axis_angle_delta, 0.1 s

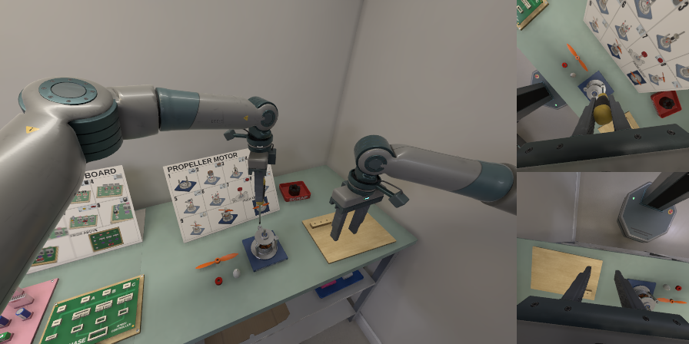R 467 -343 188, 0 0 -100, -16 99 0, 56. L 619 -124 243, 0 0 -100, 95 -31 0, 29. Base. Camera 143 -21 667, 80 -17 -57, -20 -98 0

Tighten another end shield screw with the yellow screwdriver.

right position: 0.0 0.0 0.0
left position: 0.0 -0.1 -0.1; rotation: 0.01 0.00 1.00 6.0; gripper: 1.9
base: 0.0 0.0 0.0
